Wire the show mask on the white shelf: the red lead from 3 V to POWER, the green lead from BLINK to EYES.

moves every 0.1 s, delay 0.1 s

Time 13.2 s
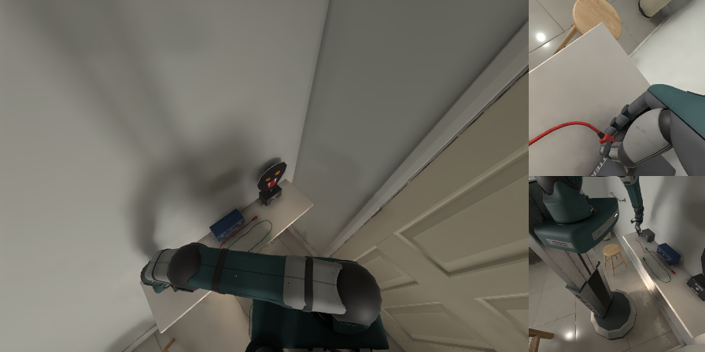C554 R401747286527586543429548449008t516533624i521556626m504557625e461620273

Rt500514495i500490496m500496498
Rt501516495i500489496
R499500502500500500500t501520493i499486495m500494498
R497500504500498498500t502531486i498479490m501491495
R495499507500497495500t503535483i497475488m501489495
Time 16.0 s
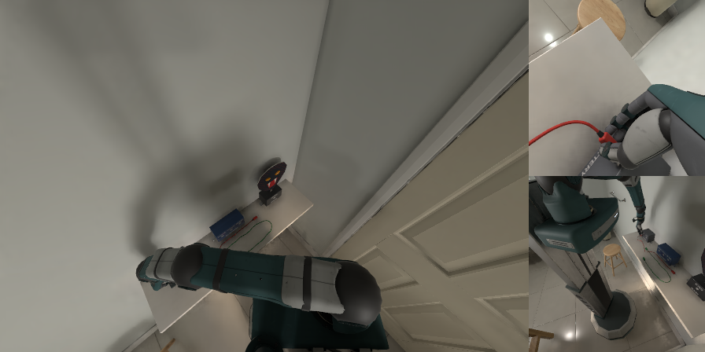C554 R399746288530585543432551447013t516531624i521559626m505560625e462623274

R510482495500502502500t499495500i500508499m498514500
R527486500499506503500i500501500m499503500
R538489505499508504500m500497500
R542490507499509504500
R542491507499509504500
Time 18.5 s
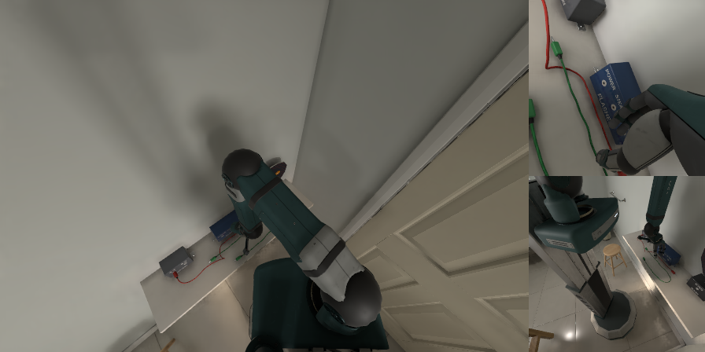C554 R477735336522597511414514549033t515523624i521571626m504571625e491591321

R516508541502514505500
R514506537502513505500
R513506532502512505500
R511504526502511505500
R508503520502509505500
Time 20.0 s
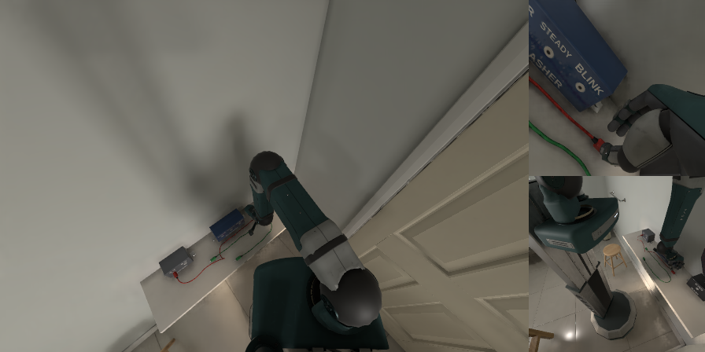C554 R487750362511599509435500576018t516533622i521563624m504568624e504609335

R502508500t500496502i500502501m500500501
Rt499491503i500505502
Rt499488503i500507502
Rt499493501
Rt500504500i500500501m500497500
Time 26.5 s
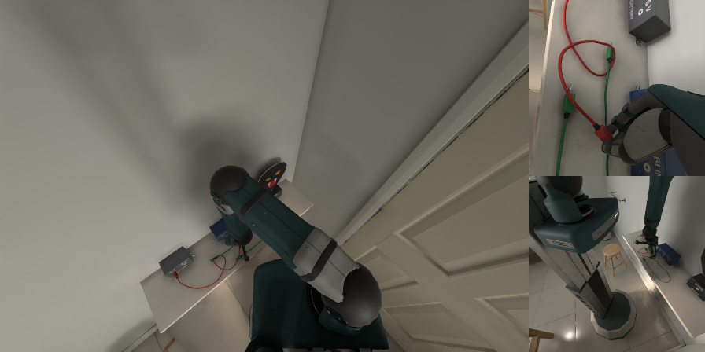C554 R472746327532592523406530514004t515537624i521559626m504553624e482599314

R517504509500516508500
R515505509500516508500
R513505508500516508500
R512505507500515508500
R511505507500514508500
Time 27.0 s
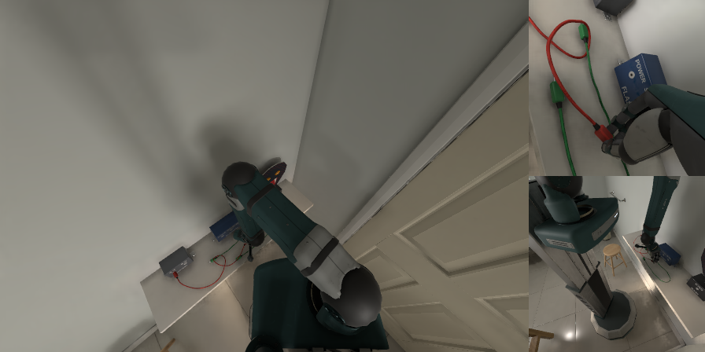C554 R479748331524596514411516542004t515537624i521559626m504553624e487604321

R510504506500514509500
R508504505501513509500
R507503504501513509500
R506504503500511508500
R504507502500506504500
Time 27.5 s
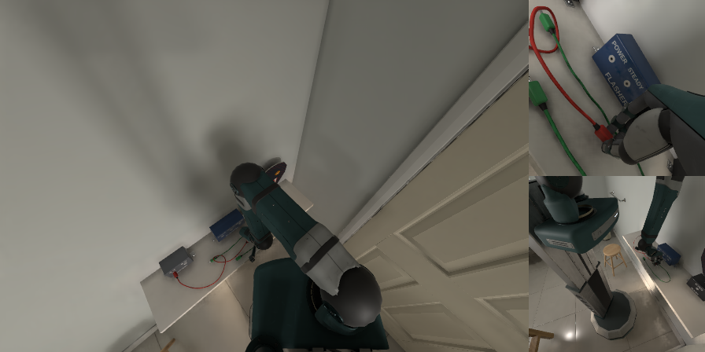C554 R483750333511599510423502563004t515537624i521559626m504553624e491610326

R502509501
R500508500
R500506499500500500500t504515495i499486495m500496498
R500503500
hold
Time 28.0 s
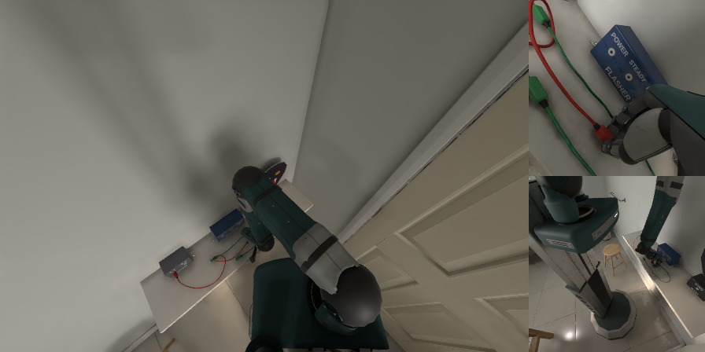C554 R484754333509599510425500566004t515536624i521558626m504553624e492615327

hold
Rt502510497i500491497m500498499
Rt500503499i500498499m500499500
Rt500499500i500502500m500502500
Rt500497500i499504500m500504500
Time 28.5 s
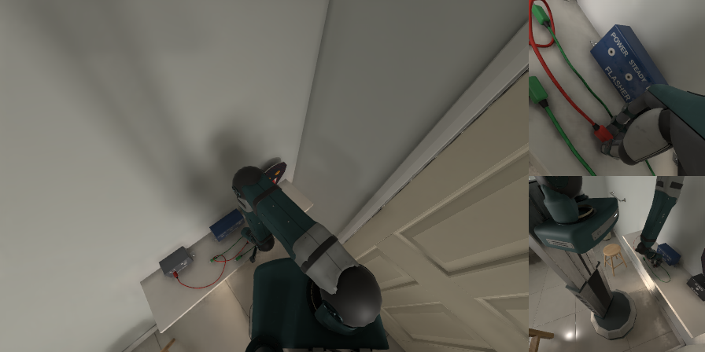C554 R484754334509599510425500566005t515535625i521559626m504553624e492615327

Rt500494500i500507500m500509500
Rt501493500i500507500m500510501
Rt500496499i500506499
Rt500499500
R500500499i501500500
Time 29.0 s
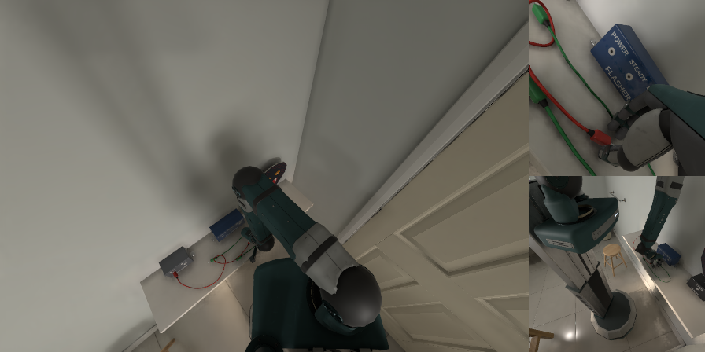C554 R484754334509599510425500566022t515528624i521567625m504564625e492615327

R497500496501498500500i501498500
R495500493501496500500
R494500492501496499500i500498500m500501500
R495501493500496499500
R497501496
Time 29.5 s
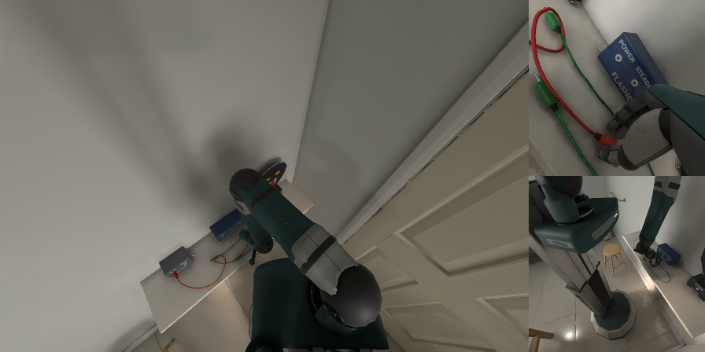C554 R482754331509599511421500562021t515528625i521565625m504565625e490615325

R499500499500499500500
hold
Ri500501501
R500497499
R499487498
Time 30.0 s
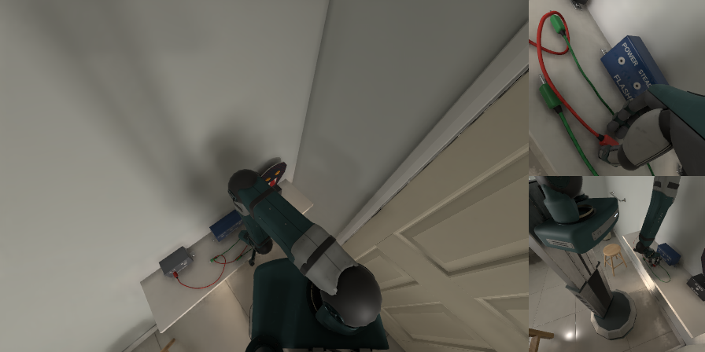C554 R481754330509599512420500561021t515528625i521564625m504565625e489615324

R493480495500498501500
R479480489498497502500
R464485483496496503500
R454492480495496504500
R451498478495495504500
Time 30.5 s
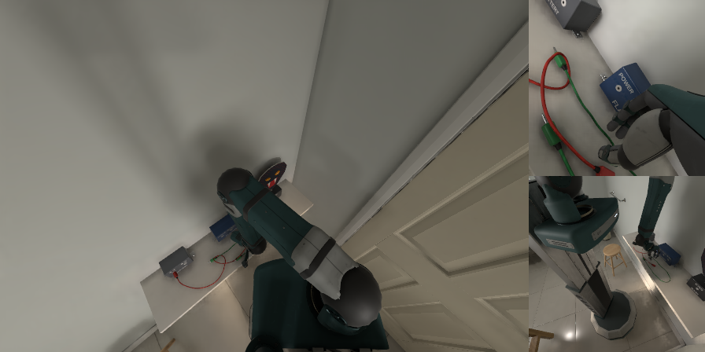C554 R470746325505600508418500557022t515528625i521565626m504565625e484607318

R453502478495496504500
R461507481495499504500
R478516488495503504500
R491521495496505504500
R498518499498504503500
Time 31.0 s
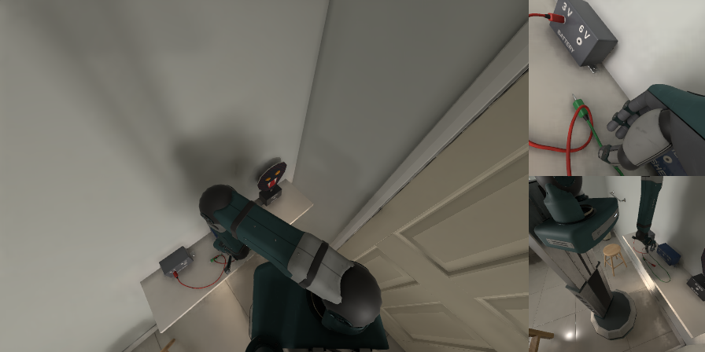C554 R452749317499600500416499555021t515528625i521565626m504565625e474609307

R500511500
R500505499500500500500
hold
hold
Rt501503500i500495500m500498501
Rt501506500i500493500m500496501
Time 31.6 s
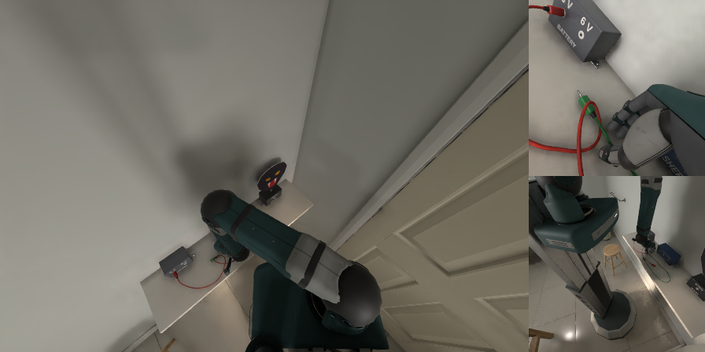C554 R451754316497600498418498558021t514529625i521565626m504565625e474614306

Ri500492499m500495500
Rt501507499i500492499m500494499
Rt500506500i500493500m500494500
Rt500506500i500495500m500495500
R501501501t500505500i500494499m500495500
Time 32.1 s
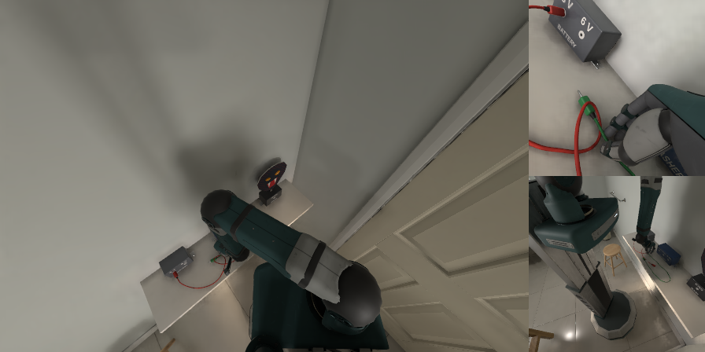C554 R451754316497600498418498558007t515535625i521555626m504558625e474614306

Rt500507499i500493498m500494499
Rt500508499m500495500
Rt500509499m500495500
Rt500509499m501495500
Rt500510498
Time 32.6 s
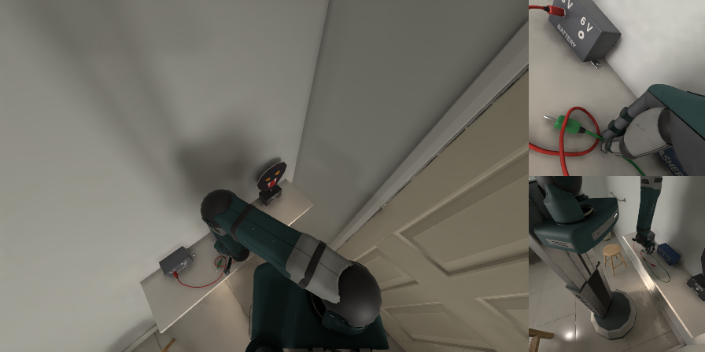C554 R451754316497600498418498558000t515537626i522550625m504551625e474614307

Rt500510497i499496499m501497499
Rt501516494i498492497m500496497
Rt501521492i498489495m500494496
R501500500
R502496500
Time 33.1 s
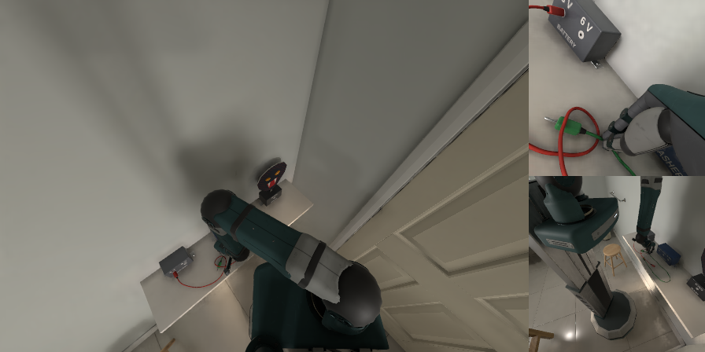C554 R451754316497600498418498558000t515542625i521549625m504548625e474614307

R503494500
R505493499500501500500t503515494
R505495499
hold
hold
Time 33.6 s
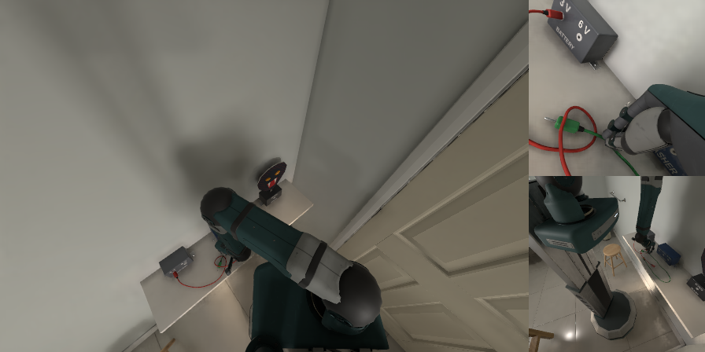C554 R453752316497600498419498558000t514546624i522550625m504547624e474612307

Rt501500500i499499500m500503501
hold
Rt501500500
Rt501500500
Rt500499499i500499499m500502500
hold
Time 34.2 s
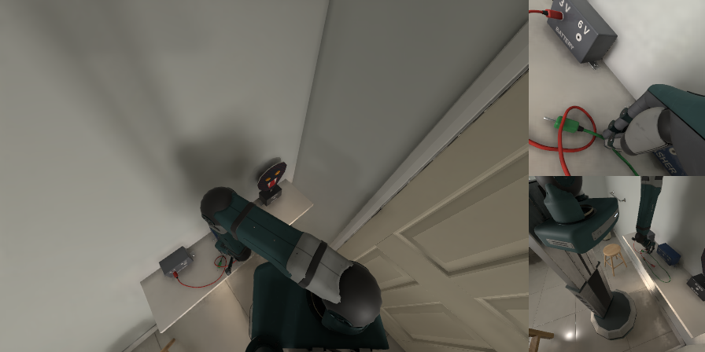C554 R453752316497600498419498558000t514544624i522552626m504549625e474612307

Rt500500499
Rt501502499
Rt502504499i500501500m500499500
hold
hold
Rt501503499i500502500
hold
hold
hold
hold
hold
Ri501503501
hold
hold
hold
Ri500501500
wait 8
Ri501503501
Rt501502499
hold
Rt501502499i500502500
Rt501503499i500501500
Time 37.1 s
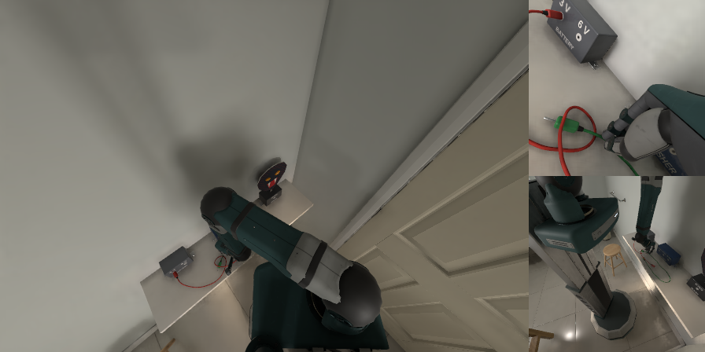C554 R453752316497600498419498558000t513541624i522549625m504550625e474612307

hold
R500499499i501502500
R499498497500499500500t501499500i501507501m500503500
R498496494500498500500t500491500i501513501m500510500
R496496491500497500500t500487500i501516501m500513501
R495497487500496500500t500489500i500513499m500510500
R494498484501494500500
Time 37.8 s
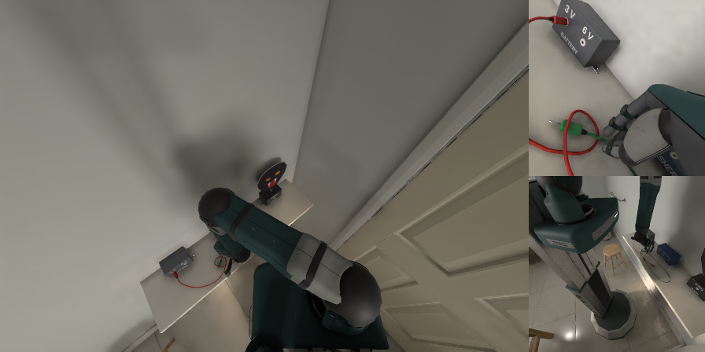C554 R452750313497600498417498556009t513534624i523558626m504559625e473610305

R493499483501494499500t501498501i499502500
R493500484500495499500
R493500486500495500500t501501500
R495501489500496500500t501501500
R497503492500498500500
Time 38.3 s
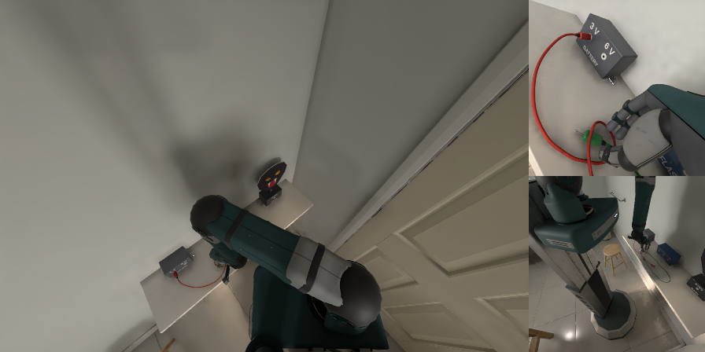C554 R448750306498600499412498548021t514528624i522565626m504564625e470610299

R498506496500499500500t501501500i499499499
R499508499
R500509499
R500508500
hold
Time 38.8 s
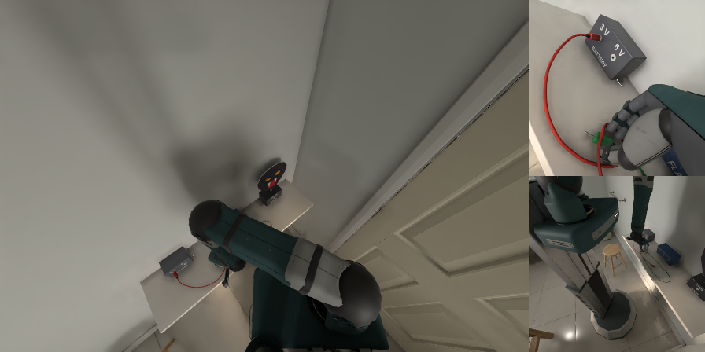C554 R447753303498600499411499546019t515530624i521564625m504564625e469613298

R501501500i500500501
hold
hold
Rt500504500i500494500m500495500
hold
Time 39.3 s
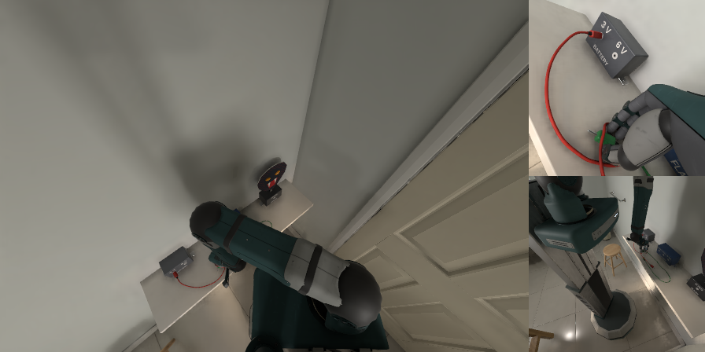C554 R447754304498600499411498546018t515530624i521564626m504564625e469614298

Rt500504500i500493499m500495500
Rt500504500i500493499m500495500
Rt500499500i500499500m500495500
Rt500504499i500497499m501498499
Rt501511497i499492497m501497498
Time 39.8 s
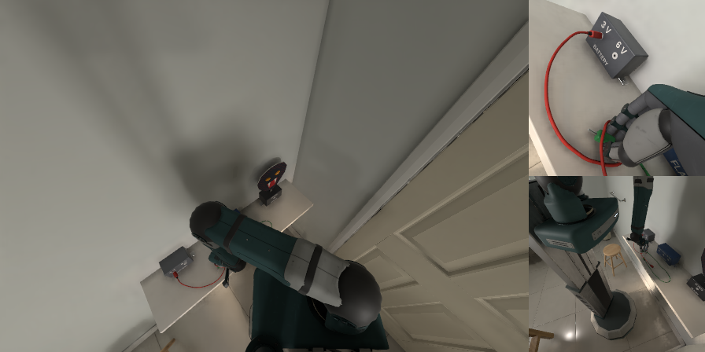C554 R447754304498600499411498546009t515532625i521557626m503557626e469614298

Rt501516495i499489496m501496497
Rt501513496i499492497m500496498
R500497502
R501494505500501500500
R503494511500503500500
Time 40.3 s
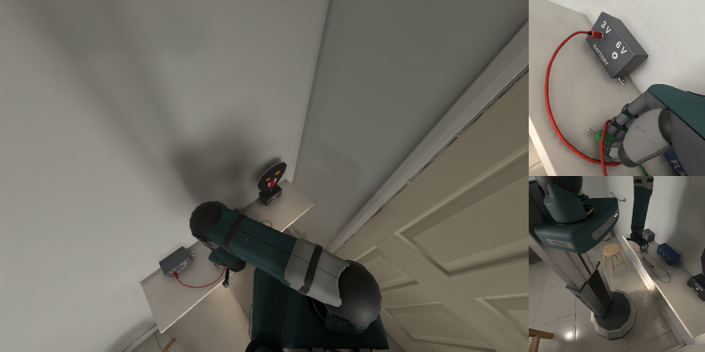C554 R448754304498600499411499546007t515534624i521556625m504557625e469614298

R505496517500505500500
R506497522500506500500
R507497525500507501500
R511497526499511502500
R517497527497514503500
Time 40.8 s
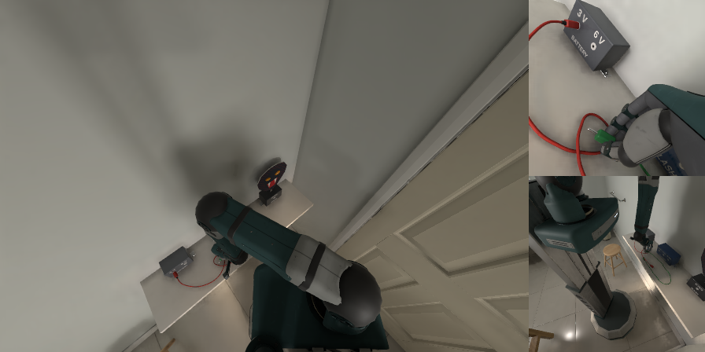C554 R450752313497600499416498554007t515534624i521556625m504557625e472612304

R523497527496516503500
R527498526496517504500
R529499525497517504500
R528499524497517504500t501513496i500491497
R524499521497516504500
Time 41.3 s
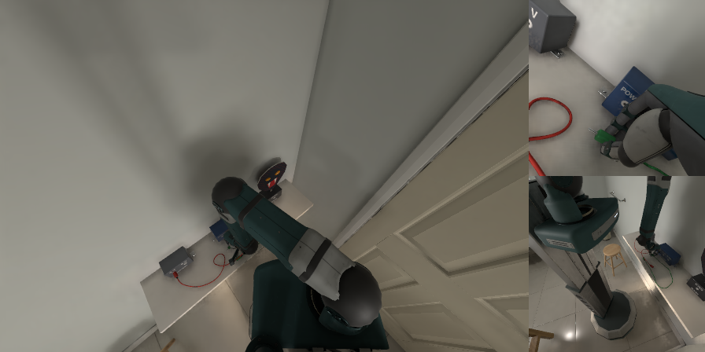C554 R461751326490599494435498576007t515534624i521556625m504557625e481612316

R521499518497514504500
R517499514497513504500
R513499511498511504500
R508500506499506502500
hold
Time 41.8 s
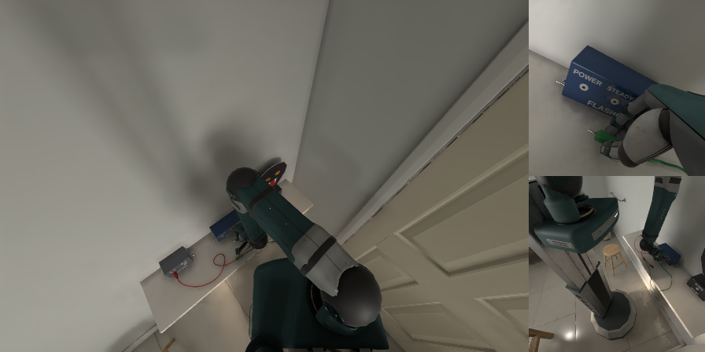C554 R470750334480598492456498590007t515534624i521556626m504557625e489612324

R501500501
hold
hold
hold
R499504499501498499500
R498508499502496497500
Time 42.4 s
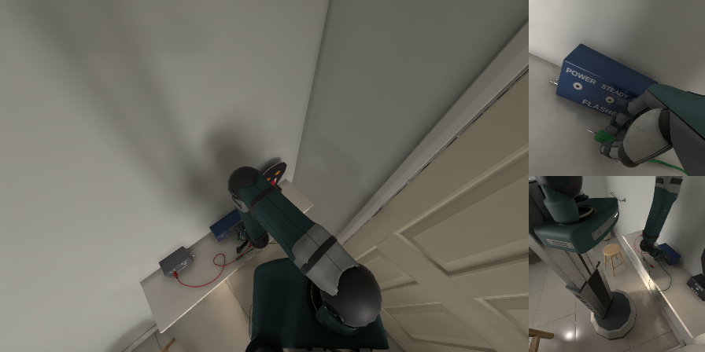C554 R471750335479598492457498590007t515534624i521556626m504557625e489613324

R499509499501496497500
R499507499
hold
R500501500
hold
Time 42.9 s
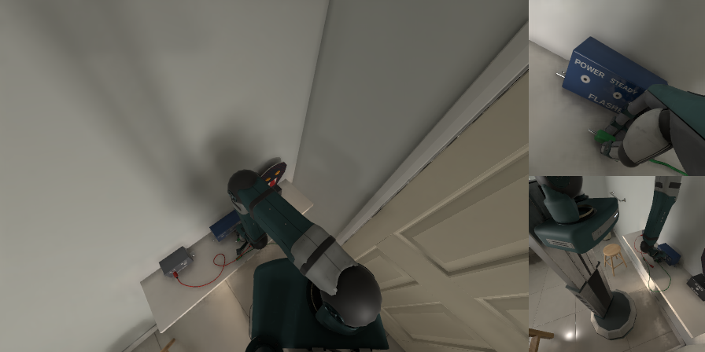C554 R471754335483598492453499588007t515534624i521556626m504557625e489616324

hold
hold
R501499500t501509497i499495498m500499499
R501498500t500500499i500504499m500505500
R501496500t500493500i500510500m500510500
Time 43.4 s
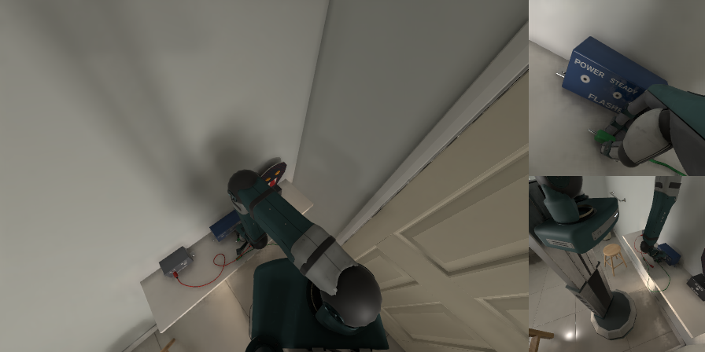C554 R471754335483598492453499588007t515534624i521556626m504557625e489615324

R503488500500501500500t500492500i500510500m500510500
R506480499501500500500i500508500m500506500
R510482494503495496500i500503500
R513489489505489493500
R514494486507486491500
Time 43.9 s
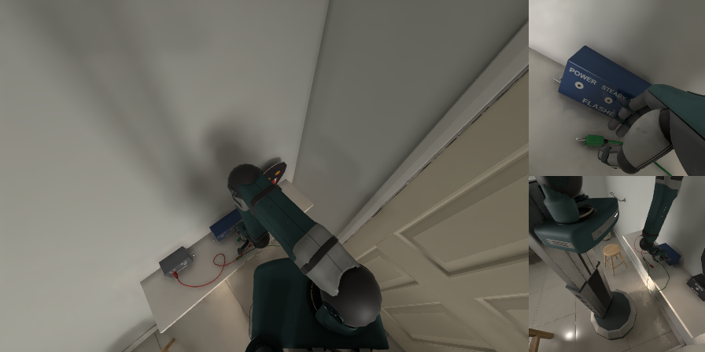C554 R473747334485599494451498587026t515526624i521568625m504568625e490609324

R514496485507485491500
R513498486507485491500
R512498488507485491500
R509499490506485491500
R506499492506485491500
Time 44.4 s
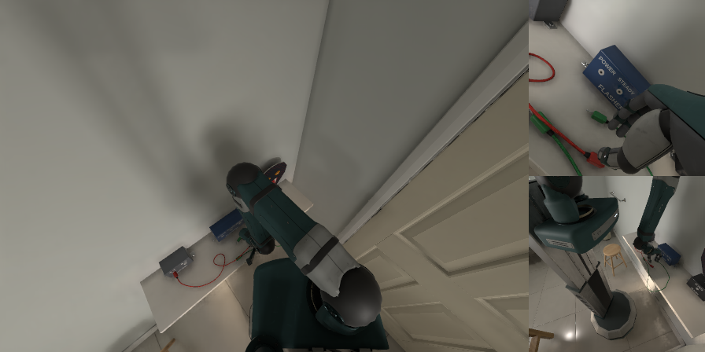C554 R482745327502600505429497570026t515526624i521568625m504568625e489607324

R504500495504491494500
R501500499501497498500
hold
hold
R500506501t500503500i500497500m500497500
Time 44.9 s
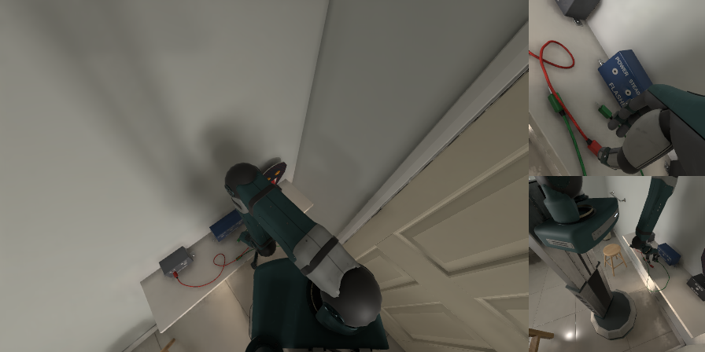C554 R484745325509599512419500559026t515526624i521568625m504568625e488607323

R500513502m500499500
R501518502500501500500m500498500
R501519502t500504499i500497499
R501516502t500499500i500499500m500501500
R501511501t500504499i500496499m500499499
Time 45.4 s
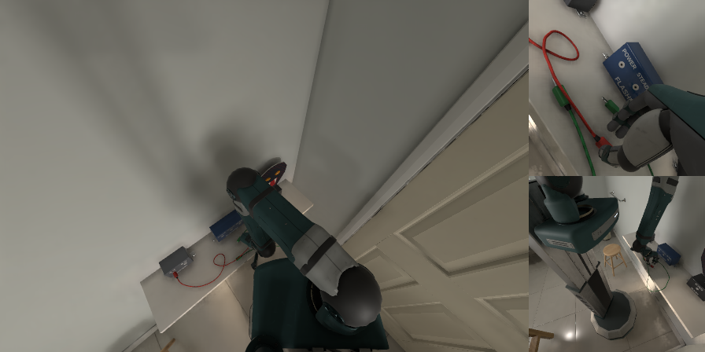C554 R484751326509599511420501560021t515529624i521565625m504566625e488614324

R501505501t501509498i499494498m500497499
Rt501513497i499492498m500495499
hold
Rt500492502i501506501m500502501
Rt500492502i501505501
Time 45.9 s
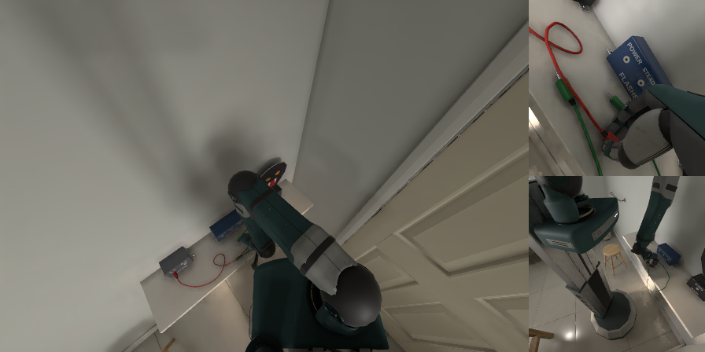C554 R484754327509599512420500560010t515536622i521560624m504562624e489617324

Rt500501500i500499500m500500501
Rt501511497i500494499m500497499
Rt501515496i499491498m500495499
hold
Ri500492497m500496499
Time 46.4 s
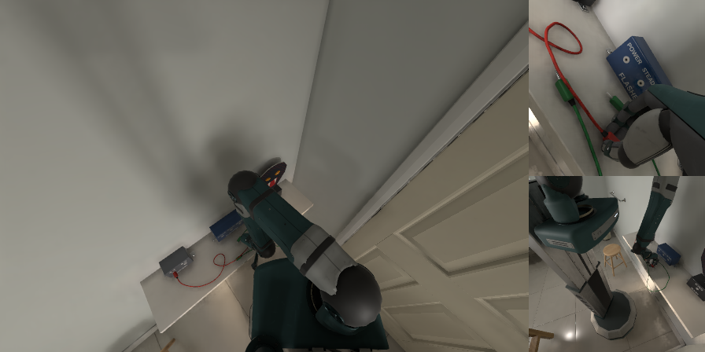C554 R484754327509599512420500560009t515536623i521560624m504562624e489617324

Rt501510497i500491497
R500492500
R500482500
R498479499500496497500
R496484498500491493500
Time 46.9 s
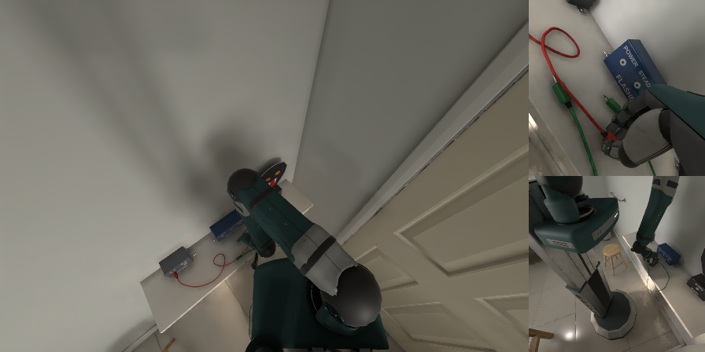C554 R484751327509599512420500560009t515536623i521559624m504561625e489613324

R491489497500487491500
R487492498500485490500
R483494498501484491500
R482496498500484491500
R482497498500484491500
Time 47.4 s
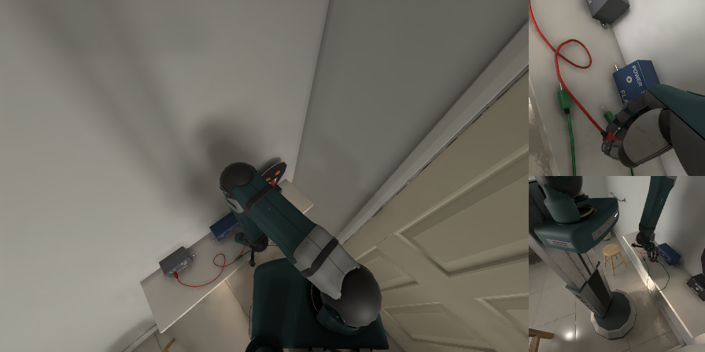C554 R480745326520597515410512543008t515536623i521559624m504561625e485602319

R480496498500484491500
R481497497500484491500
R481498497500484491500
R481499497500484492500
R481499496500484492500
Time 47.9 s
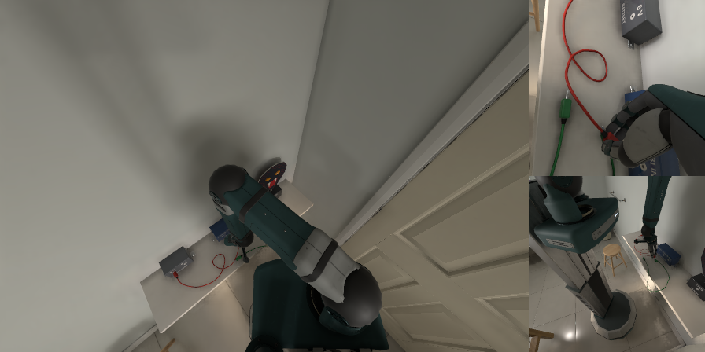C554 R470743325531592524405529512008t515536623i521559624m504561625e481597313

R482500495500484492500
R484501495500484492500
R485503495500484492500
R487504494499484493500
R489504493499484493500
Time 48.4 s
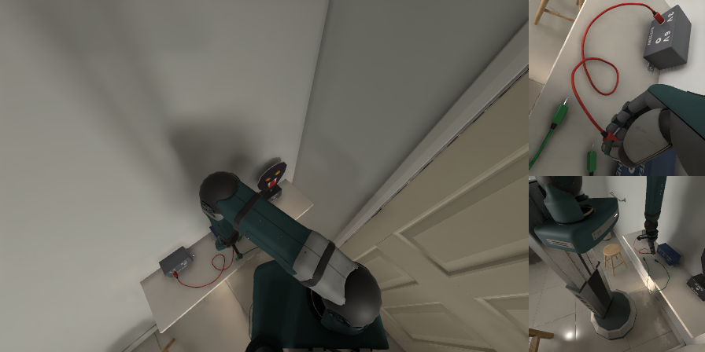C554 R461744324535587535411543483008t515536623i521559624m504561625e477597307

R491504494499484493500
R492504494499485493500
R493504495499485493500
R494503496499485493500
R495503496498486494500
